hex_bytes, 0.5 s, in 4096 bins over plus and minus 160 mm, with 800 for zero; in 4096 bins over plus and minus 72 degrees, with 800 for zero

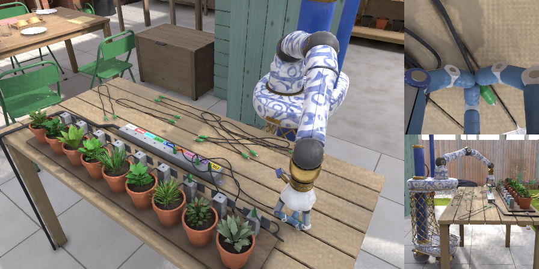R 252 714 557, 1 100 -1, 99 -1 -13, 1, tips 0 -4 133, 11 7 133, -8 5 132. Base. Camera 736, -1 58 81, 100 1 0

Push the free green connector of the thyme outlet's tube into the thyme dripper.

8167D570A800800800FF4800800800800800800800800800800800800
